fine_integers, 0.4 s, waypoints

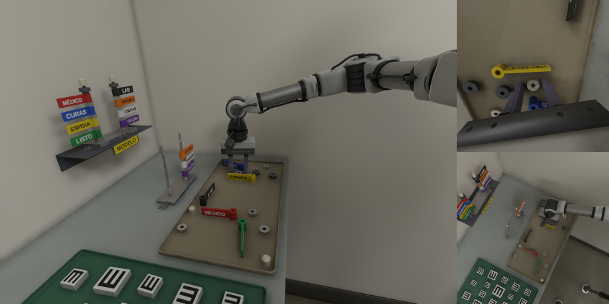R 784 14 20, 0 0 -100, 70 72 0, 38. Camera 256 467 381, 73 -57 -38, -63 -78 -5
78375,1448,2007,-11793,-29110,-28,3754

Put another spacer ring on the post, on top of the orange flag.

78387,1461,1772,-11791,-29115,38,3754
